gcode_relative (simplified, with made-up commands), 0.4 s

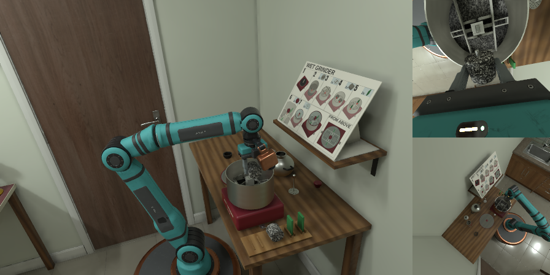R 387 35 278, 0 -1 -100, 93 38 0, 57. Camera 385 -924 926, -16 88 -45, 99 12 -12

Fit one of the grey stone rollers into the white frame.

G91 G1 X0.2 Y6.2 Z-0.5 A-0.3 B0.0 C-0.2 S47.1
